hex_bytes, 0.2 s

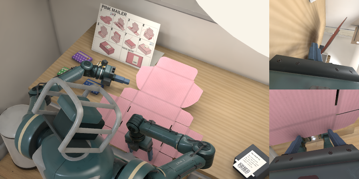R -47 1584 1064, 6 100 -3, 84 -7 -53, 86. L -108 1523 1443, 94 31 -17, 28 -94 -18, 0. Base. Camera 2340, -3 74 67, 100 5 0

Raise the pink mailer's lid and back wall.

8008008008008008003757968659278017677FBFF0800800800
